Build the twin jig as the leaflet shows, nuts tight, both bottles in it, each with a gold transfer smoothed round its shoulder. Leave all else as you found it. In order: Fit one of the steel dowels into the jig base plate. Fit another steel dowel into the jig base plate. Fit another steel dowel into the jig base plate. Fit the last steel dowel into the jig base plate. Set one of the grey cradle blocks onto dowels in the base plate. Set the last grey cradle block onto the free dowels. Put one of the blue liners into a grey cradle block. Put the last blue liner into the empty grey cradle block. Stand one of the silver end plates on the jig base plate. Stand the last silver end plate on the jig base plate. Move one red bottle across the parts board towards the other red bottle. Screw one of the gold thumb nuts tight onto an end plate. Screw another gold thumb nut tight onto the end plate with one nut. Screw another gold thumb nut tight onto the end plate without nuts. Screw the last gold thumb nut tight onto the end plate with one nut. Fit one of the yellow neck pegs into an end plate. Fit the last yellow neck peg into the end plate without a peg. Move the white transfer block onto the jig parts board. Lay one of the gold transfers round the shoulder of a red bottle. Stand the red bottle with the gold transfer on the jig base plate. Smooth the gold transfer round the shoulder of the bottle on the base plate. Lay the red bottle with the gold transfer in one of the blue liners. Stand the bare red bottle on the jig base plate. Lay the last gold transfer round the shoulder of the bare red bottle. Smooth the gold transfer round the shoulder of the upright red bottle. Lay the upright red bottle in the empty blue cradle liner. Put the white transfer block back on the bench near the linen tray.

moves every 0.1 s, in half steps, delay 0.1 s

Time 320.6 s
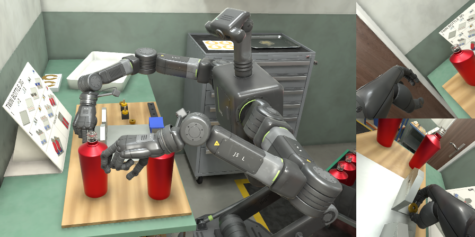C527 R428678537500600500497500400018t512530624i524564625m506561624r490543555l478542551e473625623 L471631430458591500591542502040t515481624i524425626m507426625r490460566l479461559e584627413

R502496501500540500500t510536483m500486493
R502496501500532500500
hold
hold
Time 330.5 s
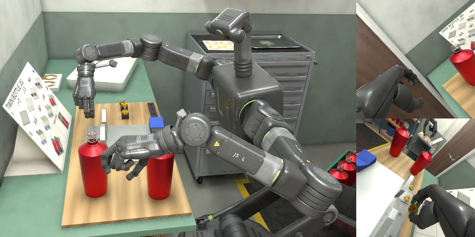C527 R426662553500600500512500401020t515528624i524563625m506562625r490543556l478541551e476616629 L471631430458591500591542502040t515481624i524425626m507426625r490460566l479461559e584627413

R501558503500498500500t500512497i498492498m500494498
R501532503t500513497
R502516501t500512497
R501504503t501513497
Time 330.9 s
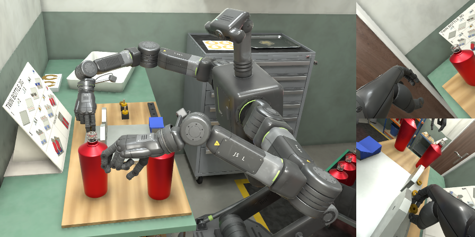C527 R426673554500600500514500401020t514527624i523562625m506562625r490543556l478541551e475620630 L471631430458591500591542502040t515481624i524425626m507426625r490460566l479461559e584627413

Ri499493498
hold
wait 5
R503496503
hold
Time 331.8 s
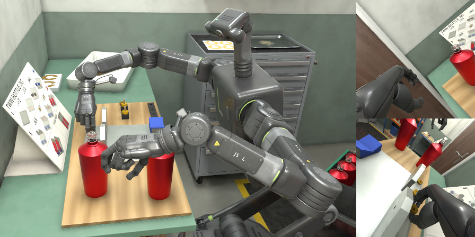C527 R426673554500600500514500401020t514527624i523562625m506562625r490543556l478541551e475620630 L471631430458591500591542502040t515481624i524425626m507426625r490460566l479461559e584627413

hold
hold
R503504503499500502500
R506510502
R506512502
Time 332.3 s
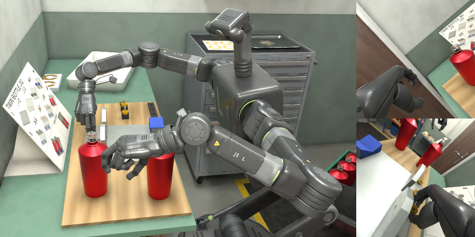C527 R426674554499600499514500401020t514527624i523562625m506562625r490543556l478541551e476621631 L471631430458591500591542502040t515481624i524425626m507426625r490460566l479461559e584627413

R503508503
R501504503
hold
hold
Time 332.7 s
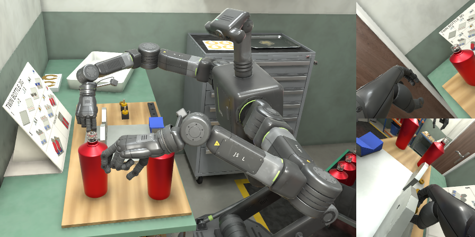C527 R426676554499600499514500401020t514527624i523562625m506562625r490543556l478541551e476622631 L471631430458591500591542502040t515481624i524425626m507426625r490460566l479461559e584627413

hold
R501500503
R501502503
R501502503
Rt502514496i499492497
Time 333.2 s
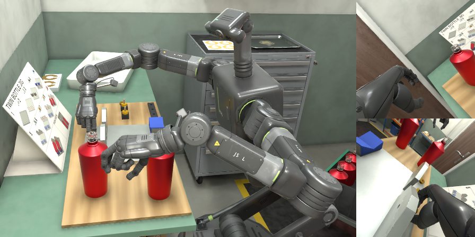C527 R426676554499600499514499401020t514527624i524562625m506562625r490543556l478541551e476622631 L471631430458591500591542502040t515481624i524425626m507426625r490460566l479461559e584627413

Rt502513497
hold
R504500506t501510498i499494498m500496498
R516500521t500503499i500498499m500499499
R519500535501498498500t500499500i500501500m500501500e511492528
R480500527t501497500i500501500
R434500506t500495500i500502500m500493498
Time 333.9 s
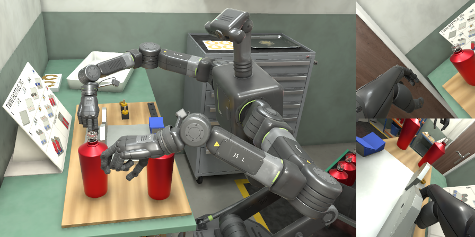C527 R428676556500600499515499401026t514528624i524563625m505574628r490543556l478541551e476622632 L471631430458591500591542502040t515481624i524425626m507426625r490460566l479461559e584627413

R438500477502502501500t500496500i499499499m500491497
R480502461t500497500i497492498m500499499
R544498471t500499500m500503500r500499501l500499501e505486515
R583494500i500502500m500504500r500497503e521478565
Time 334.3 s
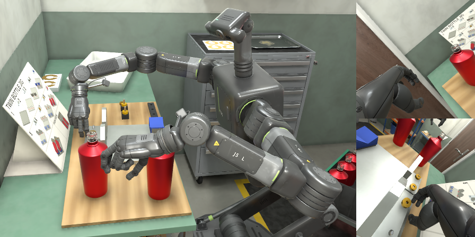C527 R420677551501600500515500401028t514523624i524567625m505566625r490543556l478541551e474623625 L470632430458591500591542502040t515481624i524425626m507426625r490460566l479461559e584627413

R562494535t501501501m501503500r500498506l500499504e524486568
R519498547e517500542
R454498532r500500503e495510485
R418502502t501501500r500500502l500500502e476518432
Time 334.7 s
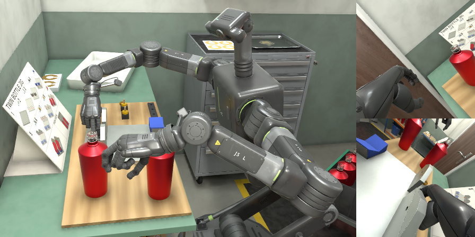C527 R429676557500600500515500401033t515524625i524568625m507576627r490540561l478540554e476622632 L472631430458591500591542502040t515481624i524425626m507426625r490460566l479461559e584627413

R437502473i499500500m499490498r500500502e476512425
R483502460i497492499m499496499e489504455
R546496472i499498500m500499500r500500502l501500502e506488517
R582494504m500501500r500500502e521482565
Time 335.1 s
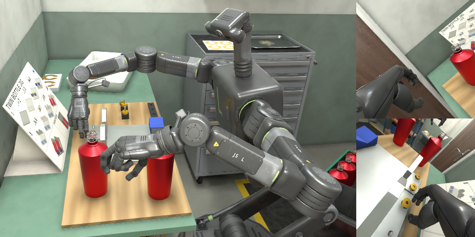C527 R420677551501600500515500401029t515525625i523569625m506568625r490540564l478540556e474622625 L470632430458591500591542502040t515481624i524425626m507426625r490460566l479461559e584627413

R561496537r500500502e524490568
R517498547l500500501e514502539
R455500530e492510482
R419502500l500499501e476516432
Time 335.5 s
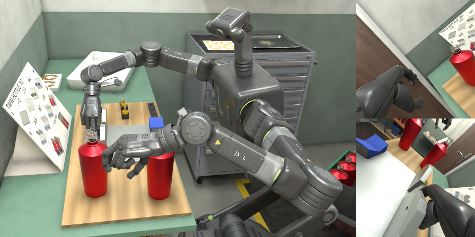C527 R429676557500600500515500401033t515524625i523569625m507576626r490540566l479540558e476622632 L472631430458591500591542502040t515481624i524425626m507426625r490460566l479461559e584627413

R437502473m499491498
R483502460
R546496474m500499500l500500501
R582494504m500501500e521480565
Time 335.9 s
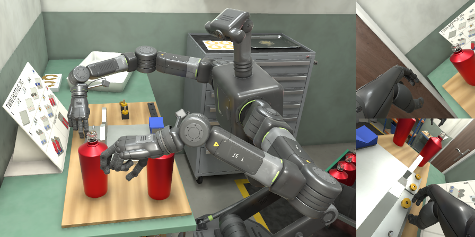C527 R420677551501600500515500401030t515524625i523569625m506569625r490540566l478539559e474623625 L471632430458591500591542502040t515481624i524425626m507426625r490460566l479461559e584627413

R561496537
R517498547
R455500530
R419502500m500496500
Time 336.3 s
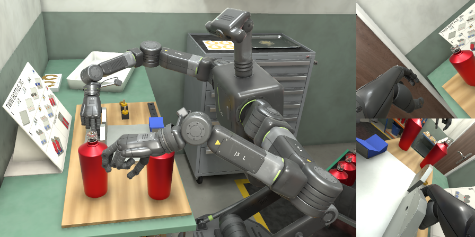C527 R429676557500600500515500401033t515524625i523569625m507576626r490540566l478539560e476622632 L472631430458591500591542502040t515481624i524425626m507426625r490460566l479461559e584627413

R436502472m499491499e477510423
R485502460e489496455
R546496474m500500499e506484517
R582496504m500501500e521482565
